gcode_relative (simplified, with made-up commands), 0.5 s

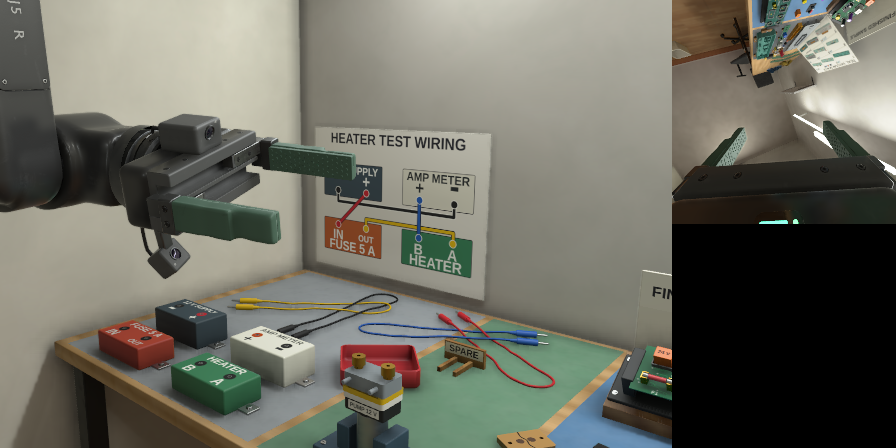R 397 -135 280, 26 -96 -7, 95 24 22, 110. Base. Camera 71 -439 347, 75 63 -20, 64 -76 0

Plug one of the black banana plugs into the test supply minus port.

G91 G1 X4.0 Y-2.1 Z-2.0
M100 (base) 90.0 -41.8 0.1
